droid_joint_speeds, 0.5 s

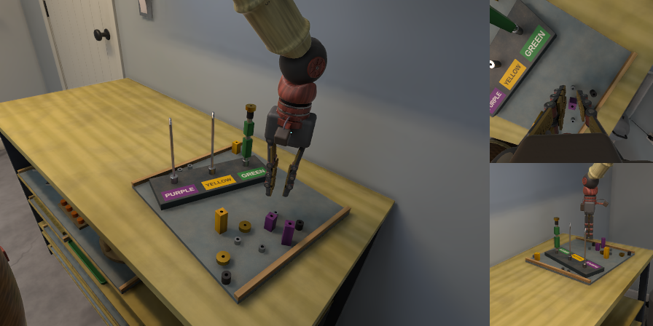R joints 32 39 28 68 1 46 -47, 616 -368 98, 0 1 -100, 24 -97 -1, 23. Torso joints 323. Base. Camera 107 -547 496, 74 40 -54, 51 -85 8

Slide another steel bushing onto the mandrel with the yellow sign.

[0.01, 0.08, 0.03, -0.03, 0.00, -0.08, -0.02, 0.82, 0.000, 0.000, 0.000, 0.000]
